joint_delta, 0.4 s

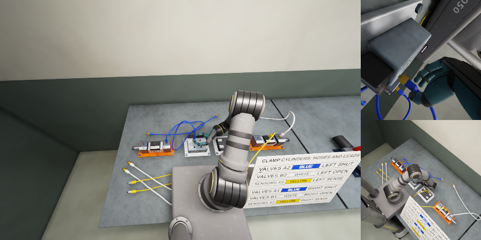R joints 16 44 -10 115 46 100 105, 319 53 940, 26 95 -18, -97 26 -2, 19, tips 13 23 104, 20 53 105, 5 54 105. Torso joints 581. Base. Camera 13 154 1543, 59 -3 -81, -6 -100 0

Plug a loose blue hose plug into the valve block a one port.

R507517508491501518489499t500502500i500500501m500501500 B500500500
